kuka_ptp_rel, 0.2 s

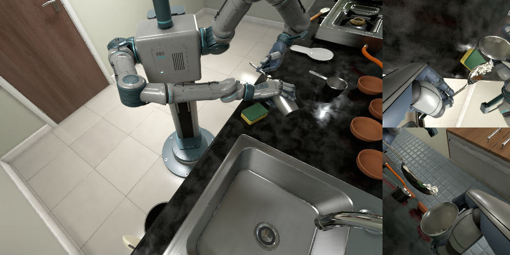R joints 95 -11 79 87 -19 21 -83, 364 417 1011, 22 71 -67, 0 68 73, 56, tips 15 9 123, 21 80 123, 4 79 123, -12 78 120, -28 76 108. L joints 150 10 -90 129 82 -117 21, 190 379 1025, 34 -93 -15, -18 -21 96, 0, tips 14 -41 121, 23 -54 121, 6 -54 122, -8 -28 65, -17 -31 57. Torso joints 759. Camera 821 68 1534, -58 -2 -81, 9 99 -9

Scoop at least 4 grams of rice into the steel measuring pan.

R: GRIP(40.8)
